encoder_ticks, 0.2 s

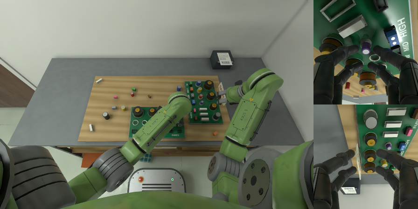R joints 25 -23 61 89 137 138 16, 468 -340 145, 34 0 -94, -1 100 0, 37, tips 18 -27 146, 18 26 146, -18 26 147, -18 -26 147. L joints -45 -22 72 51 30 -134 60, 403 -10 48, 17 30 -94, -87 50 0, 24, tips 18 20 145, 18 -20 145, -18 -12 146, -18 12 146. Torso joints 711. Base. Head 0 60. Camera 99 -1 741, 50 0 -87, 0 -100 0
2337,1785,2738,3055,3603,3615,2231,37,18,-27,146,18,26,146,-18,26,147,-18,-26,147,1534,1800,2866,2629,2387,522,2733,24,18,20,145,18,-20,145,-18,-12,146,-18,12,146,711,0,0,2048,2049,2732

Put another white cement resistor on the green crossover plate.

2337,1785,2738,3056,3604,3614,2231,37,18,-27,147,18,26,146,-18,26,147,-18,-26,147,1536,1795,2883,2628,2397,505,2739,31,18,25,146,18,-24,146,-18,-21,147,-18,22,147,711,0,0,2048,2049,2732
